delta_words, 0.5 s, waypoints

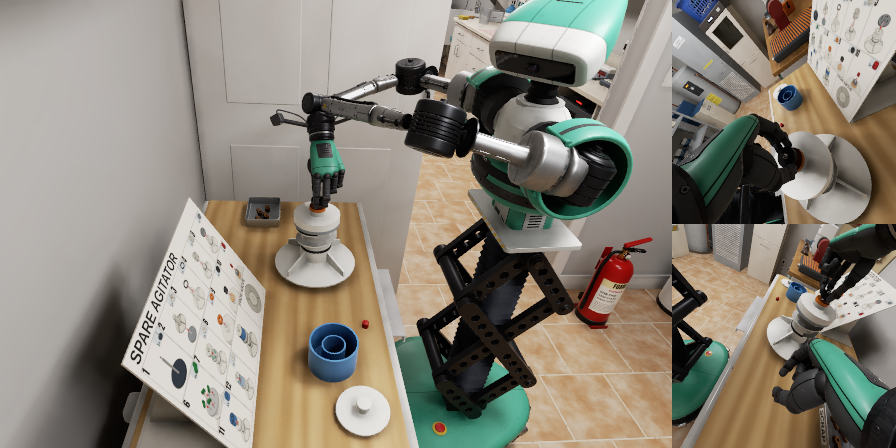R 32 613 1120, 21 98 -2, -9 -1 -100, 8, tips 15 30 124, 15 63 125, 6 43 74, -10 40 66, -22 39 60. L -10 536 904, 0 100 0, -23 0 97, 23, tips 16 -28 124, 24 -66 125, 6 -66 124, -9 -40 62, -21 -39 56. Base. Camera 751, 3 56 83, 100 -6 0

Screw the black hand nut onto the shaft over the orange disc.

R up 1 near 1 tipaway 0 open 1t500500500i499500500m500500500r500500500l500500500 L left 2 up 1 cw 66 close 15t501477492i498510497m500510496r500500496l500499497 B500500500
